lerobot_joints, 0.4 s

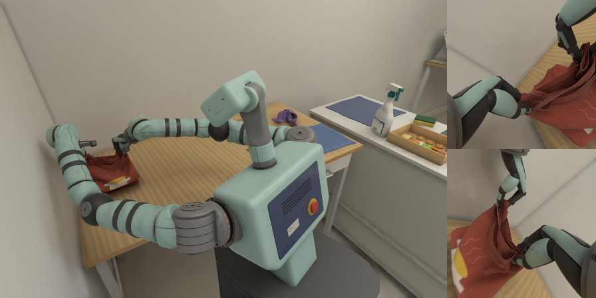R joints 108 8 -58 49 60 -75 72, 705 152 943, 26 8 -96, 92 27 28, 1, tips 13 30 105, 18 44 106, 1 44 105. L joints 85 45 -19 55 84 -92 20, 756 275 952, 8 -3 -100, -93 35 -8, 0, tips 14 -32 105, 18 -44 106, 4 -40 104. Torso joints 129. Base. Camera -226 470 1523, 60 -58 -55, -71 -70 -4
{"right_j1.pos": 107.8, "right_j2.pos": 8.4, "right_j3.pos": -58.0, "right_j4.pos": 48.8, "right_j5.pos": 59.5, "right_j6.pos": -74.5, "right_j7.pos": 71.9, "right_grip.pos": 2, "right_thumb_x.pos": 13.0, "right_thumb_y.pos": 30.1, "right_thumb_z.pos": 105.0, "right_index_x.pos": 18.1, "right_index_y.pos": 43.7, "right_index_z.pos": 106.0, "right_middle_x.pos": 1.3, "right_middle_y.pos": 44.3, "right_middle_z.pos": 105.2, "left_j1.pos": 85.4, "left_j2.pos": 44.8, "left_j3.pos": -19.0, "left_j4.pos": 55.4, "left_j5.pos": 83.8, "left_j6.pos": -91.7, "left_j7.pos": 19.8, "left_grip.pos": 0, "left_thumb_x.pos": 14.1, "left_thumb_y.pos": -32.0, "left_thumb_z.pos": 105.1, "left_index_x.pos": 18.1, "left_index_y.pos": -44.2, "left_index_z.pos": 106.1, "left_middle_x.pos": 3.9, "left_middle_y.pos": -39.7, "left_middle_z.pos": 104.3, "t1.pos": 129.1, "forward.pos": 0.0, "left.pos": 0.0, "turn_left.pos": 0.0}

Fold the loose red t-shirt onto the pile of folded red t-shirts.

{"right_j1.pos": 106.5, "right_j2.pos": 9.1, "right_j3.pos": -58.7, "right_j4.pos": 48.5, "right_j5.pos": 56.8, "right_j6.pos": -69.3, "right_j7.pos": 69.8, "right_grip.pos": 0, "right_thumb_x.pos": 17.3, "right_thumb_y.pos": 66.6, "right_thumb_z.pos": 84.6, "right_index_x.pos": 15.1, "right_index_y.pos": 19.3, "right_index_z.pos": 92.2, "right_middle_x.pos": 4.0, "right_middle_y.pos": 32.5, "right_middle_z.pos": 98.2, "left_j1.pos": 85.6, "left_j2.pos": 43.5, "left_j3.pos": -19.4, "left_j4.pos": 53.2, "left_j5.pos": 81.1, "left_j6.pos": -88.0, "left_j7.pos": 18.2, "left_grip.pos": 0, "left_thumb_x.pos": 18.0, "left_thumb_y.pos": -67.8, "left_thumb_z.pos": 85.0, "left_index_x.pos": 15.1, "left_index_y.pos": -18.4, "left_index_z.pos": 92.1, "left_middle_x.pos": 3.8, "left_middle_y.pos": -31.5, "left_middle_z.pos": 98.7, "t1.pos": 129.2, "forward.pos": 0.1, "left.pos": 0.0, "turn_left.pos": 0.0}
